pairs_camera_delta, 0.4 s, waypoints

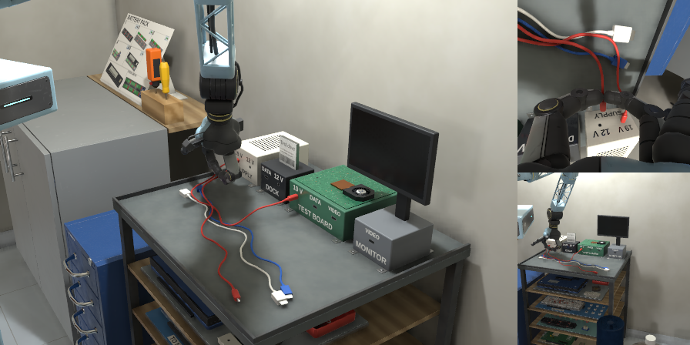R -98 8 1531, -3 77 64, -58 -54 61, 0, tips 0 -13 158, 30 126 156, 0 9 160, -30 123 159. Base. Camera 676, 0 -91 -41

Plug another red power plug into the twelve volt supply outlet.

position x=+6 y=-2 z=+4 rotation rx=+0.5 ry=+0.8 rz=+3.1 thumb thumb_x=+0 thumb_y=+2 thumb_z=-2 index index_x=+0 index_y=+0 index_z=+0 middle middle_x=+0 middle_y=-5 middle_z=-2 ring ring_x=+0 ring_y=+4 ring_z=-4 | base forward=+0 left=+0 turn_left=+0.0
